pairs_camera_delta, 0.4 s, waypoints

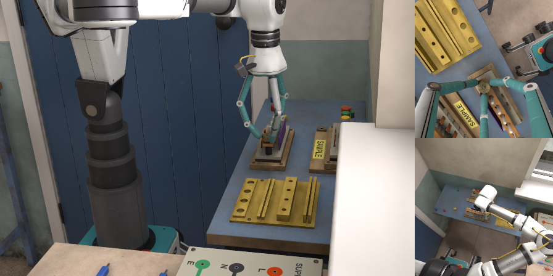R 135 -9 1201, 7 91 41, -27 -38 89, 27, tips 0 -20 199, 17 10 199, -17 11 200. Base. Camera 569, -7 -91 -41

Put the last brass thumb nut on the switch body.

position x=+11 y=-37 z=-1 rotation rx=-1.4 ry=-7.3 rz=-1.7 grip=+14 thumb thumb_x=+0 thumb_y=-7 thumb_z=+0 index index_x=+6 index_y=+4 index_z=+0 middle middle_x=-6 middle_y=+3 middle_z=+0 | base forward=+0 left=+0 turn_left=+0.0
